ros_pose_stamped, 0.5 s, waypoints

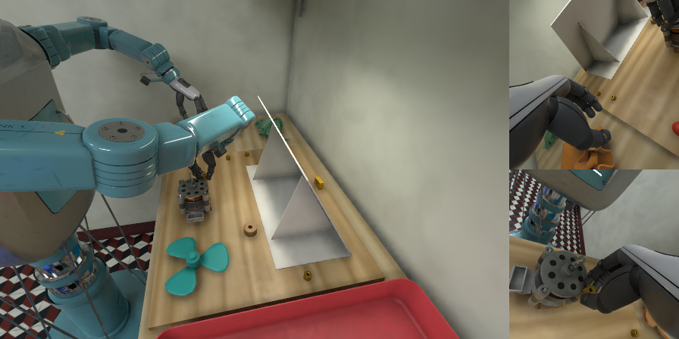R 453 34 112, 0 0 -100, -82 57 0, 11, tips 15 33 125, 24 59 125, 7 59 125. L 427 312 167, 0 0 -100, -92 39 0, 32, tips 15 -23 124, 24 -71 125, 6 -70 125. Base. Camera 482 -544 547, 16 79 -60, 98 -20 1
right_pose: {position: {x: 0.4529, y: 0.0338, z: 0.1122}, orientation: {x: 0.463, y: -0.887, z: 0.001, w: 0.001}}
right_gripper: {position: 0.0110}
right_thumb: {thumb_x: 0.0149, thumb_y: 0.0328, thumb_z: 0.1246}
right_index: {index_x: 0.0240, index_y: 0.0587, index_z: 0.1255}
right_middle: {middle_x: 0.0067, middle_y: 0.0588, middle_z: 0.1254}
left_pose: {position: {x: 0.4275, y: 0.3120, z: 0.1673}, orientation: {x: -0.552, y: 0.834, z: 0.000, w: 0.001}}
left_gripper: {position: 0.0322}
left_thumb: {thumb_x: 0.0153, thumb_y: -0.0233, thumb_z: 0.1240}
left_index: {index_x: 0.0241, index_y: -0.0707, index_z: 0.1253}
left_middle: {middle_x: 0.0063, middle_y: -0.0703, middle_z: 0.1251}
base: {forward: 0.0000, left: 0.0000, turn_left: 0.000}

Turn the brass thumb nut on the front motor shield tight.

right_pose: {position: {x: 0.4536, y: 0.0343, z: 0.1118}, orientation: {x: 0.173, y: -0.985, z: 0.002, w: -0.002}}
right_gripper: {position: 0.0000}
right_thumb: {thumb_x: 0.0167, thumb_y: 0.0483, thumb_z: 0.1200}
right_index: {index_x: 0.0229, index_y: 0.0525, index_z: 0.1237}
right_middle: {middle_x: 0.0056, middle_y: 0.0537, middle_z: 0.1227}
left_pose: {position: {x: 0.4273, y: 0.3124, z: 0.1671}, orientation: {x: -0.552, y: 0.834, z: 0.000, w: 0.001}}
left_gripper: {position: 0.0323}
left_index: {index_x: 0.0240, index_y: -0.0709, index_z: 0.1253}
left_middle: {middle_x: 0.0058, middle_y: -0.0711, middle_z: 0.1256}
base: {forward: 0.0000, left: -0.0001, turn_left: 0.000}
